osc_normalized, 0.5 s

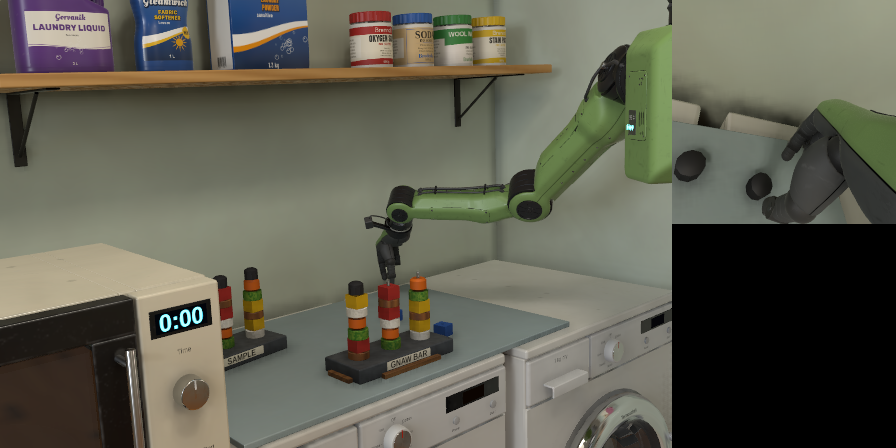R 513 -571 68, 0 0 -100, 21 -98 0, 28, tips 15 17 124, 15 76 125, 6 44 74, -10 40 66. Base. Camera 587 1205 508, 3 -99 -17, -100 -2 -5

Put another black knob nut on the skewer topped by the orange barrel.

[0.020, 0.009, -0.065, 0.003, 0.002, 0.063, 0.57, 0.002, 0.031, 0.000, 0.000, -0.029, 0.000, 0.000, 0.000, 0.000, 0.000, 0.000, 0.000, 0.000, 0.000, 0.000]
